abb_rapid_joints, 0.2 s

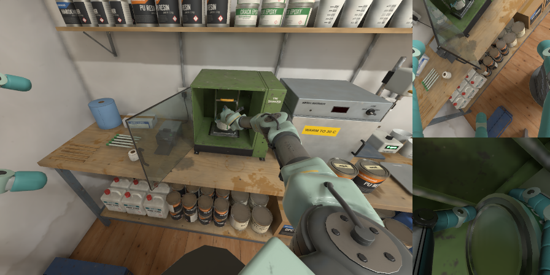R joints 83 52 -118 45 2 -19 -55, 732 -668 184, 84 -43 -32, -29 14 -95, 57, tips 0 -15 141, 44 19 145, -42 20 145. L joints 97 34 -32 126 -107 111 -96, 350 53 530, 27 -71 -65, -95 -32 -4, 142, tips 0 82 147, 71 -41 147, -71 -41 147. Torso joints 475. Camera 99 -55 646, 64 -48 -60, -60 -80 0
T_ROB_R: MoveAbsJ [83.0,52.0,-117.5,45.1,2.2,-19.4,-55.0], vmax, fine, tool0;
T_ROB_R: g_MoveTo 57.0;
T_ROB_R: Set_thumb [0.0,-15.3,141.3];
T_ROB_R: Set_index [44.2,19.2,145.1];
T_ROB_R: Set_middle [-41.6,19.6,145.1];
T_ROB_L: MoveAbsJ [97.3,34.3,-32.0,125.6,-107.4,111.0,-96.0], vmax, fine, tool0;
T_ROB_L: g_MoveTo 142.1;
T_ROB_L: Set_thumb [0.0,82.0,146.6];
T_ROB_L: Set_index [71.1,-41.1,146.5];
T_ROB_L: Set_middle [-71.1,-41.0,146.5];
Set_torso [474.9];

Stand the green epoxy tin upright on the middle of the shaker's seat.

T_ROB_R: MoveAbsJ [78.7,48.9,-113.7,36.5,-1.7,-14.2,-54.6], vmax, fine, tool0;
T_ROB_R: g_MoveTo 41.7;
T_ROB_R: Set_thumb [2.0,-14.6,140.9];
T_ROB_R: Set_index [1.7,10.2,132.6];
T_ROB_R: Set_middle [-3.6,13.6,135.1];
T_ROB_L: MoveAbsJ [97.3,34.3,-31.9,125.8,-107.3,111.0,-95.9], vmax, fine, tool0;
